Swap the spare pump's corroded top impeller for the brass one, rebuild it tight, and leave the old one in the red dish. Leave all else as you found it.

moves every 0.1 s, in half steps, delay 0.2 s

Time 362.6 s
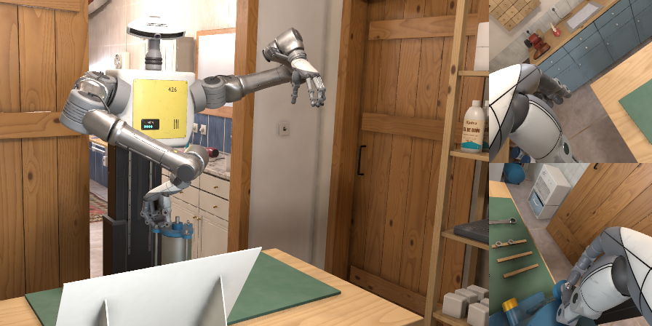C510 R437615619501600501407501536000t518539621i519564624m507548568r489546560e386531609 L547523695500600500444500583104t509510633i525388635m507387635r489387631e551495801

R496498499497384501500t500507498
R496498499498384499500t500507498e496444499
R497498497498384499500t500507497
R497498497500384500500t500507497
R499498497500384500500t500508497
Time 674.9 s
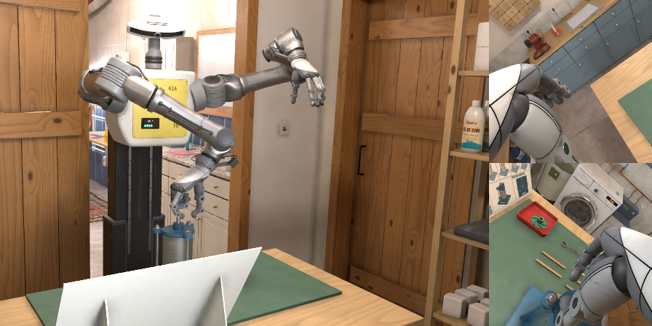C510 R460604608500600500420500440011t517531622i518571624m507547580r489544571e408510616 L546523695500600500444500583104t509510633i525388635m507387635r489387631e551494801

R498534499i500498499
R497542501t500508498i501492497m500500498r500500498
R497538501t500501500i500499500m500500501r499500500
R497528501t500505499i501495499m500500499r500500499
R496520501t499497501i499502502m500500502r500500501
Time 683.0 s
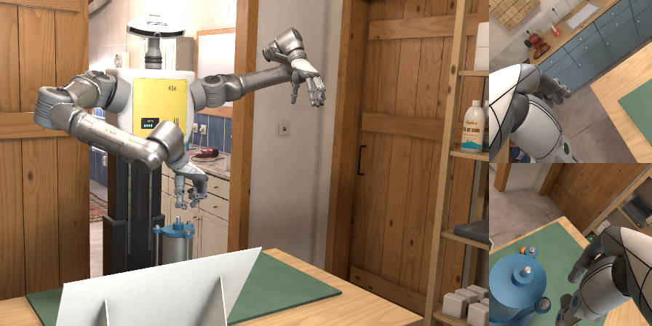C510 R461597607500600500562500578007t517534622i518568624m507546578r489544570e367531607 L546523695500600500444500583104t509510633i525388635m507387635r489387631e551494801

Rt497488509i500516511m499500517
Rt494472513i502531513m498518541
Rt493463508i504534507m498550550
Rt495468501i506527500m501563536
Rt497482498i506514498m502543514
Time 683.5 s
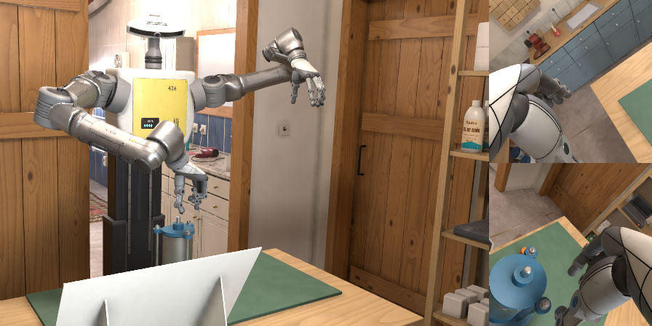C510 R461597607500600500562500579041t513515634i519592637m505553610r489544571e367531607 L546523695500600500444500583104t509510633i525388635m507387635r489387631e551494801

Rt499492499m502524502
Rm501508500
hold
R497492508500490500500t500503501i500496501m500495500
R500482519500470500500t501506501i500492501m500490500
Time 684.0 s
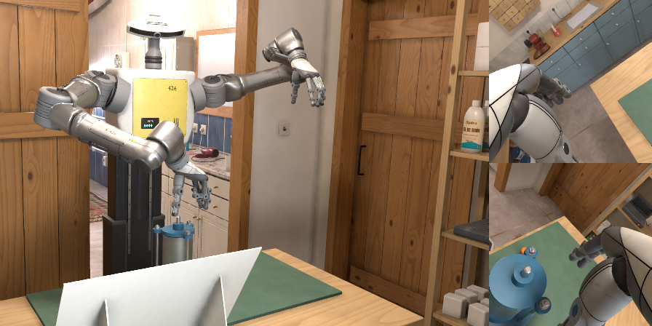C510 R461597607500600500562500579104t509490633i526612635m507612636r489544571e367531607 L546523695500600500444500583104t509510633i525388635m507387635r489387631e551494801

R506480538500446500500t502510501i500490501m500489500
R510490561500422500500t502511500i500490499m500490499
R511500576499406502500t502509499i500491499m500490499
R514504579499400502500t501509500i500491500m500489500
R514504581499400502500t501509500i500491500m500489500
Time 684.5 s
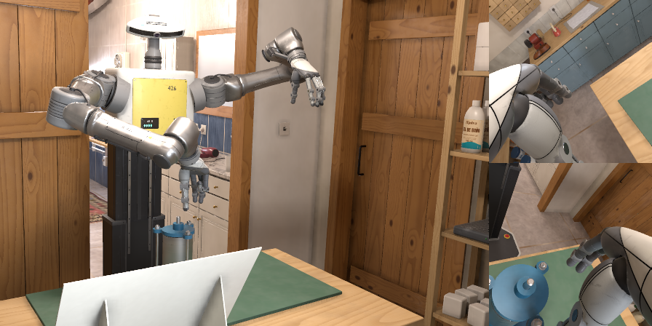C510 R462594616501600500522500598081t511502634i525599636m507599635r489544571e376530607 L546523695500600500444500583104t509510633i525388635m507387635r489387631e551494801

R512504581499400502500t502510500i500490500m500489500
R510504580499400502500t502510500i500489500m500495500
R508506579499400502500t501509500i500495500m500495500
R509510577499402502500t501503500i500496500
R509520575499400502500t500503500i500498500e598466547
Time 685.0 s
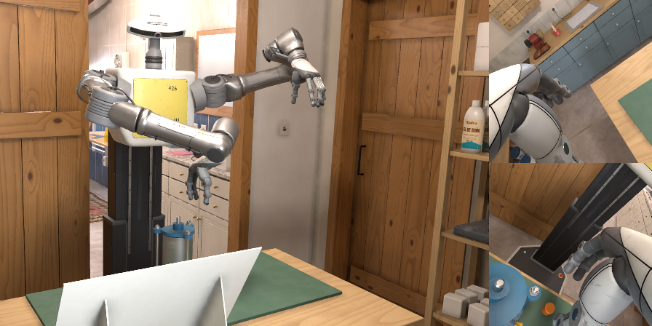C510 R466596636501600500437501578052t513516634i526584636m507584635r489544571e401529613 L547523695500600500444500583104t509510633i525388635m507387635r489387631e551494801

R509534569499400502500i500497500e594470552
R508548556500400500500t501511499i500493499m500495499r500500498e581488552
R502562541500402500500t500501500i500500499m500499500r500500501 Le504504495
R500570525500402500500i500502500r500500501
R498574512500402500500m500502501
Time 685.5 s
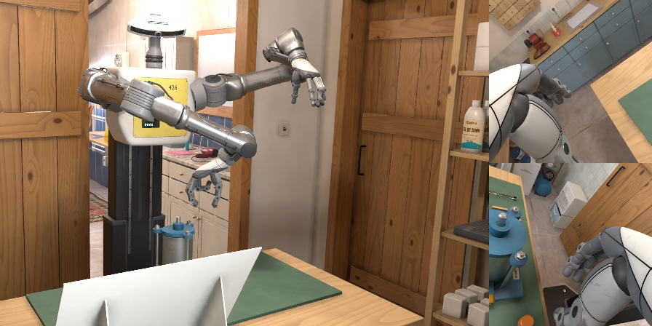C510 R469605653500600500400500499039t514524634i525578635m507580635r489544570e423524624 L547523695500600500444500583104t509510633i525388635m507387635r489387631e551494801

R499572504498402499500
R496576501498402499500
R496576501499400497500e512514513
R497574503501402498500e507516509
R497572501501408498500
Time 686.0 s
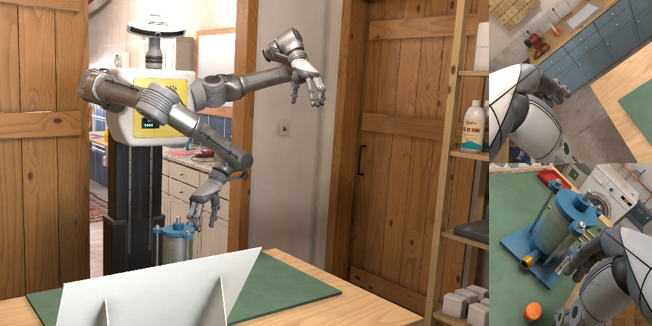C510 R469625655499600500438499421045t514520634i526582635m507581635r489544572e432526632 L547523695500600500444500583104t509510633i525388635m507387635r489387631e551495801

R496562501500420500500
R496546501499438497500
R497528501499462497500
R497512501501484498500
hold
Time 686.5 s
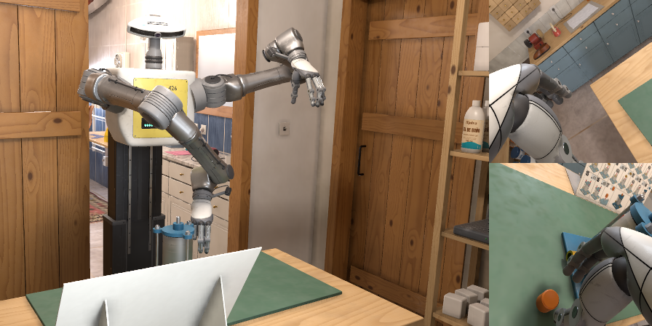C510 R469641655500600500505500400045t514520634i526582635m507581635r489544572e434529634 L546523695500600500444500583104t509510633i525388635m507387635r489387631e551495801

hold
R498516499
R500532500
R499540502
R499536502
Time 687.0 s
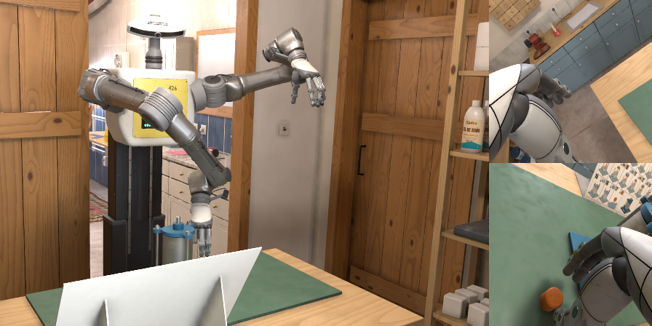C510 R469645655500600500508500400045t514520634i526582635m507581635r489544572e434530634 L546523695500600500444500583104t509510633i525388635m507387635r489387631e551495801

R497528501
R498516499
R496512501
R496510501
hold
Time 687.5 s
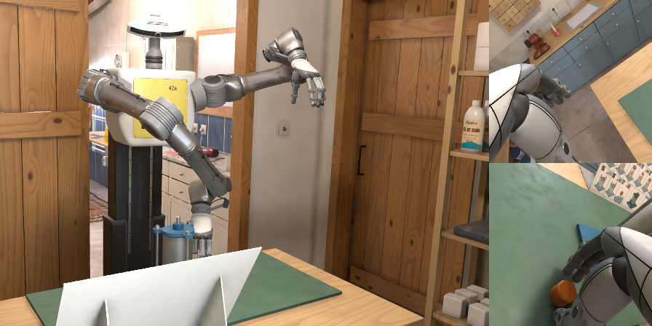C510 R470652655500600500508500400045t514520634i526582635m507581635r489544572e434537636 L547523695500600500444500583104t509510633i525388635m507387635r489387631e551495801

hold
hold
Rt501504500i500497500m500496500
Rt501506500i500495500m500495500
Rm500495500
Rt501504500i500495500m500495500
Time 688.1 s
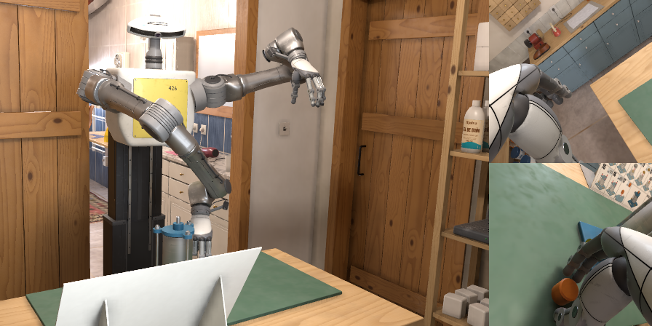C510 R469653655500600500508500400042t514522634i525580635m507579635r489544572e434538636 L547523695500600500444500583104t509510633i525388635m507387635r489387631e551495801

R500498500t501503500i500495500m500495500
Rt500503500i500495500m500495500
R497498501t501503500i500495500m500495500
Rt501503500i500495500m500495500
Rt501504500i500495500m500494500
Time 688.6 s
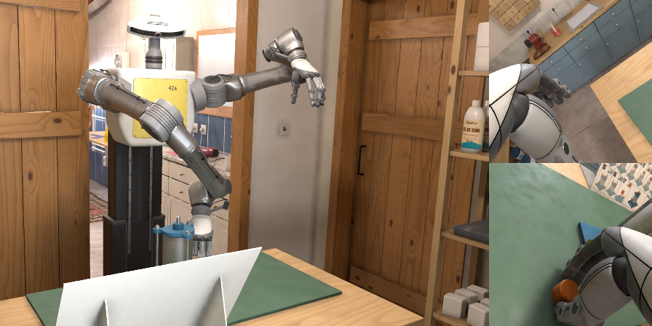C510 R470653655500600500508500400028t515528634i525572635m507571636r489544572e434538637 L547523695500600500444500583104t509510633i525388635m507387635r489387631e551495801

Rt500499500i500495500m500499500
Rt500506498i500497499m500497498r500500499
Rt502519495i499493497m499492496r500500497
Rt503530490i498488496m499487494
Rt503530489i498486495m499486494r500500497
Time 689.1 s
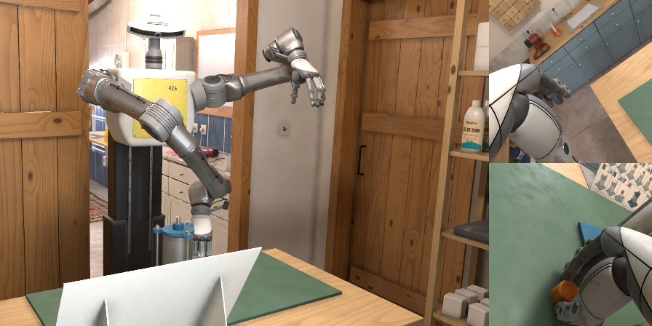C510 R470653655500600500508500400023t515529634i526568636m507568635r489544571e434538637 L546523695500600500444500583104t509510633i525388635m507387635r489387631e551495801

Rt503529489i497484495m499485494r500500497
Rt503528489i497483494r500500497
Rt502528489r500500497
Rt502528489r500501497
Rt502528489r500501497
